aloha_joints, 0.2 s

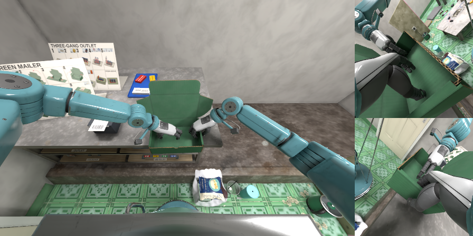R joints 48 34 -54 94 80 -71 -50, 441 -108 878, 0 0 -100, -3 100 0, 10, tips 15 36 122, 20 60 124, 4 61 123. L joints 95 28 -124 101 82 -17 -17, 440 42 867, 18 -1 -98, -3 100 -1, 68, tips 14 -6 124, 21 -89 125, 4 -89 125. Torso joints 341. Base. Head 0 50. Camera 132 -1 1392, 64 0 -77, 0 -100 0
[1.653, 0.494, -2.169, 1.756, 1.437, -0.302, -0.299, 0.71, 0.014, -0.006, 0.124, 0.021, -0.089, 0.125, 0.004, -0.089, 0.125, 0.846, 0.600, -0.936, 1.638, 1.401, -1.243, -0.869, 0.10, 0.015, 0.036, 0.122, 0.020, 0.060, 0.124, 0.004, 0.061, 0.123, 0.341, 0.000, 0.000, 0.000, 0.000, 0.879]

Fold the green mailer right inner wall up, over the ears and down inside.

[1.633, 0.495, -2.179, 1.738, 1.460, -0.287, -0.340, 0.71, 0.015, -0.005, 0.125, 0.022, -0.089, 0.125, 0.004, -0.089, 0.125, 0.858, 0.602, -0.931, 1.648, 1.408, -1.256, -0.857, 0.08, 0.015, 0.037, 0.121, 0.020, 0.059, 0.124, 0.004, 0.060, 0.123, 0.340, 0.000, 0.000, 0.000, 0.001, 0.879]
